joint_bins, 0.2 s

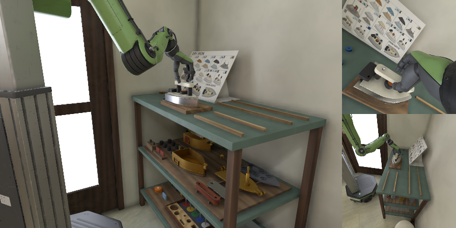R joints 2 28 112 -83 46, 481 -353 932, 5 -4 -100, 78 -63 7, 34, tips 15 22 124, 24 71 126, 6 72 126, -10 41 66. Torso joints 797. Base. Camera -531 -692 1050, 90 36 -26, 37 -93 -1

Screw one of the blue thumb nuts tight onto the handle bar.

125 129 143 116 130 90 128 128 128 128 128 128 128 128 128 128 128 128 128 128 128 128
